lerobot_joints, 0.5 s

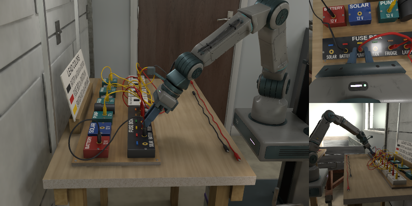R joints -55 31 -27 95 -10 27 42, 618 305 847, 57 1 -82, 1 -100 0, 22. Torso joints 329. Base. Camera 672 1224 1266, -8 -93 -36, -100 7 3
{"j1.pos": -55.1, "j2.pos": 31.2, "j3.pos": -27.4, "j4.pos": 95.2, "j5.pos": -10.4, "j6.pos": 27.5, "j7.pos": 42.1, "grip.pos": 20, "t1.pos": 329.0, "forward.pos": 0.0, "left.pos": 0.0, "turn_left.pos": 0.0}

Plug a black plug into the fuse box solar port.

{"j1.pos": -55.8, "j2.pos": 24.5, "j3.pos": -26.2, "j4.pos": 94.8, "j5.pos": -5.4, "j6.pos": 37.5, "j7.pos": 44.6, "grip.pos": 20, "t1.pos": 329.0, "forward.pos": 0.0, "left.pos": 0.0, "turn_left.pos": 0.0}
